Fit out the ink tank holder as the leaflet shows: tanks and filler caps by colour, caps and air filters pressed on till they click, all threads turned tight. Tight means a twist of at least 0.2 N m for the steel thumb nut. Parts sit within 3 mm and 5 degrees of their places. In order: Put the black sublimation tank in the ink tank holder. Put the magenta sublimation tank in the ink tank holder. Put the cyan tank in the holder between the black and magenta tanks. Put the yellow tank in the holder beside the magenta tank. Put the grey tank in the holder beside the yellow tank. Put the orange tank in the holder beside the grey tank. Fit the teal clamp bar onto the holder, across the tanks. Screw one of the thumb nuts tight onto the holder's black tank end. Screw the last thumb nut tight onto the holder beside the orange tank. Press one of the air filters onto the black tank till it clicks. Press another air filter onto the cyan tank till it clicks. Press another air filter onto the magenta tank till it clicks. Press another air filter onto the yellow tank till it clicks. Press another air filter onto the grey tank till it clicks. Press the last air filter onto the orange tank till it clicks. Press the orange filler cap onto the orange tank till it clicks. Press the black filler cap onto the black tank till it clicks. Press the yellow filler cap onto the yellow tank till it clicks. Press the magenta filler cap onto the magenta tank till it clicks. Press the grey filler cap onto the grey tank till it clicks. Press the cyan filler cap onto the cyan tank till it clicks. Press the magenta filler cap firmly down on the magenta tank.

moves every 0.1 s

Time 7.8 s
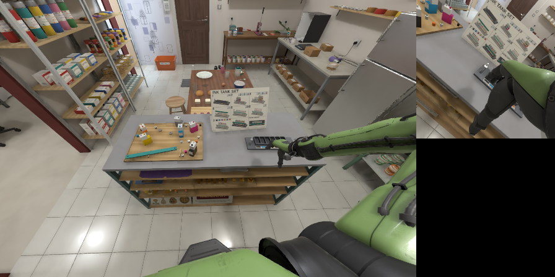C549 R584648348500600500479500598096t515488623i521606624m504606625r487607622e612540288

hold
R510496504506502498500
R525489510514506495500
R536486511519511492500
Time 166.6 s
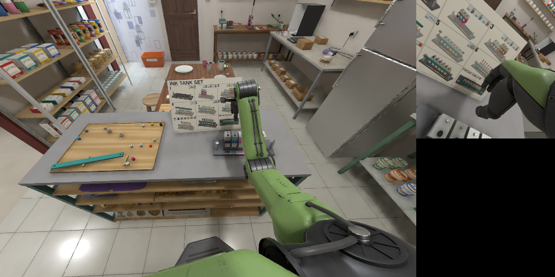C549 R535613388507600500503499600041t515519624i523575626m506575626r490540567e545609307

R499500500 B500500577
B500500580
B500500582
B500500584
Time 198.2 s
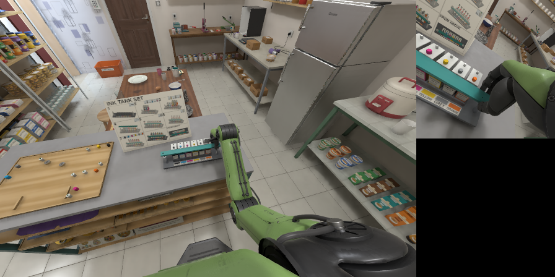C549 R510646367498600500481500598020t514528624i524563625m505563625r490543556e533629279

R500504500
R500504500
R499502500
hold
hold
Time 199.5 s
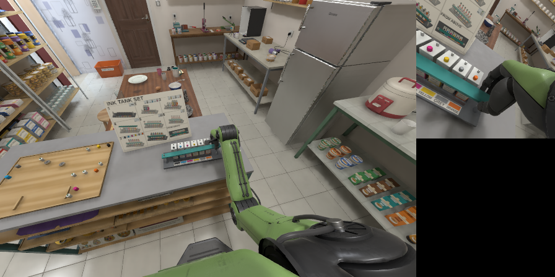C549 R511647367499600500480500598020t515528624i524564625m505563626r490543556e533630279

hold
R500500500500502501500
hold
R500500500499502501500
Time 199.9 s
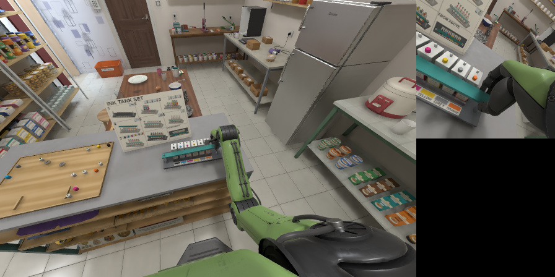C549 R511647367498600500482500598020t514528624i524563625m505564626r490543556e533630279

hold
R500499500500502501500
hold
R500500500500501501500
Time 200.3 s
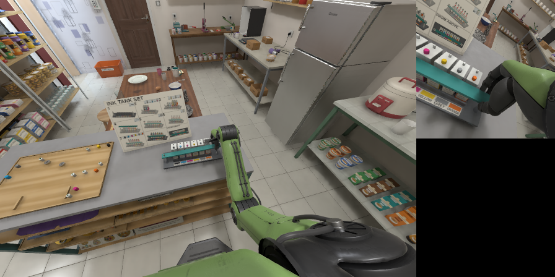C549 R511647367497600500484500599020t514528624i524563625m505564626r490543556e534630279

R500500500500500500500
R500501500500498499500
R499501500500497498500
hold
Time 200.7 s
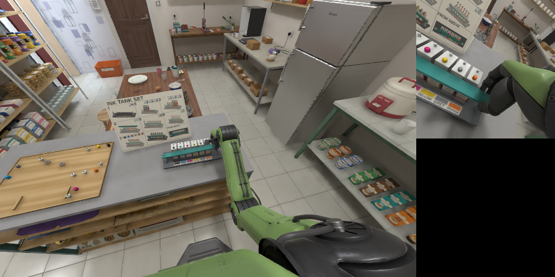C549 R511648367498600500482500598020t514528624i524563625m505564626r490543556e533630279

R500500500500499499500
hold
hold
hold
R499502500
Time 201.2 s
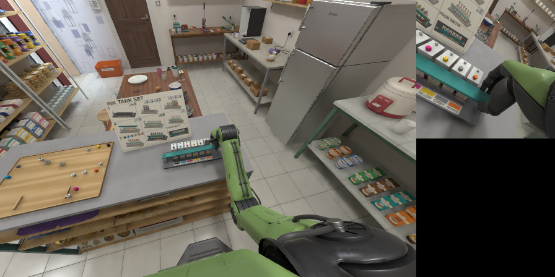C549 R511648367499600499481500598020t514528624i524563625m505563626r490543556e533630279

R499506500t502518495i498492498m500490497
R500508499t501506499i499497500m500497499
R500507499t500499500i500501500m500501500
R500504500t500498500i501502500m500502500
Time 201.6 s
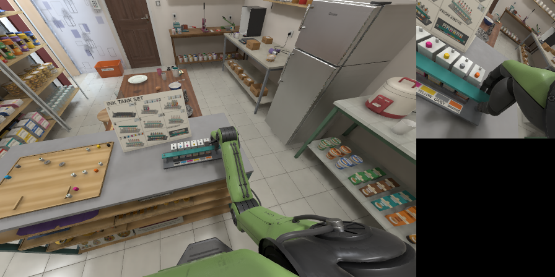C549 R511650367499600499481500598022t514527625i523564625m506564626r490543556e534630278

Rt500497500i501503500m500503500
Rt500497500i500504500m500504500
R500498500t501495500i500506500m500507500r500498504
R501490500t501497500r500499505
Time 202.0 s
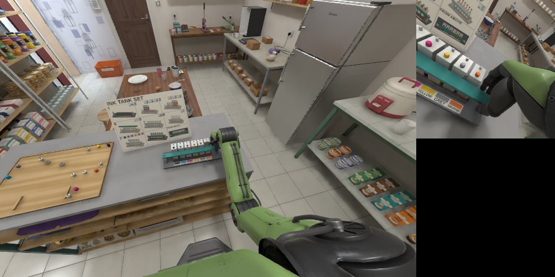C549 R511651367499600499481500598031t514523625i524569625m506569626r490542557e534630278

R503480500i500503500m501503499r500499506
R504475501501500499500r500499506
R505475502501501499500t500497500i500503500m500502500
R515476506500506500500m500503500r500499503
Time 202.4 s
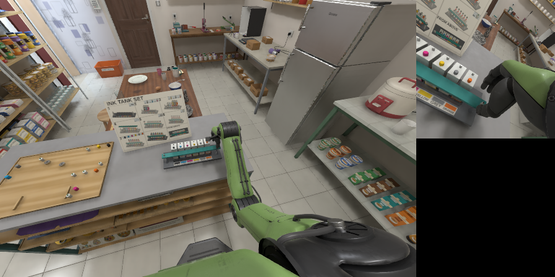C549 R512642367500600500481500598037t515521625i524572625m506573625r490541564e534628281

R526477511499511500500
R535478514499513499500r500500501
R539478514500514498500
R536480512500512498500
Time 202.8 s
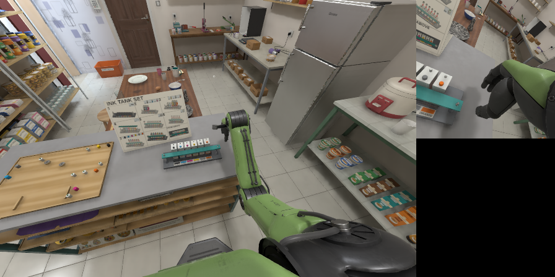C549 R525632372501600500499500600041t515519625i524575625m506575625r490540566e542624289

R529485509500510498500
R517491506
hold
hold
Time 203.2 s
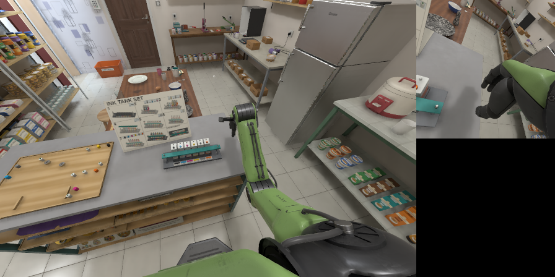C549 R533628375502600500508500600041t515519625i524575625m506575625r490540566e547621293

hold
hold
hold
R501500500
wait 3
B500500501
B500500506
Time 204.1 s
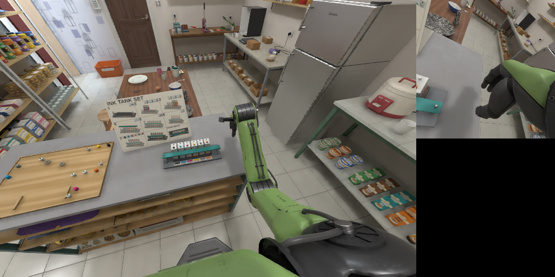C549 R534628375503600500508500600041t515519625i524575625m506575625r490540566e547621293

B500500515
B500500524
R499500500 B500500532
B500500539
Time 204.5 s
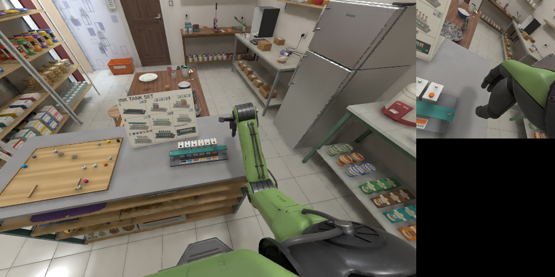C549 R533628375503600500508500600041t515519625i524575625m506575625r490540566e548621292

R499500500 B500500546
B500500552
R499500500 B500500558
B500500564
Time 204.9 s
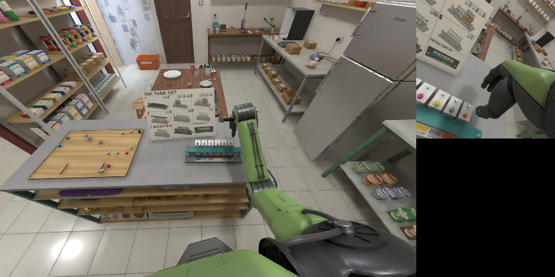C549 R533628375503600500508500600041t515519625i524575625m506575625r490540566e549621292

R499500500 B500500570
B500500574
B500500578
B500500581
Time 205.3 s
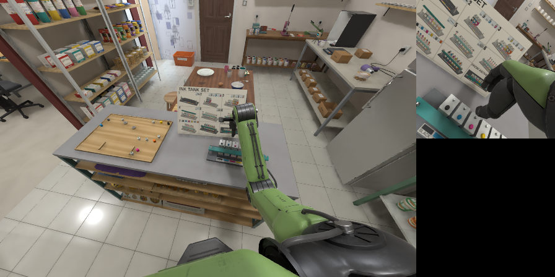C549 R533628375502600500508500600041t515519625i524575625m506575625r490540566e547621293

B500500583
B500500585
R499500500 B500500586
B500500586
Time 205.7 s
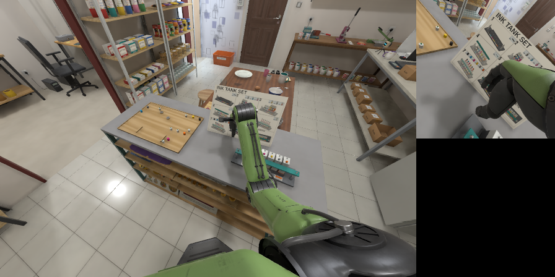C549 R533628375502600500508500600041t515519625i524575625m506575625r490540566e549621291

B500500586
B500500585
B500500583
B500500579
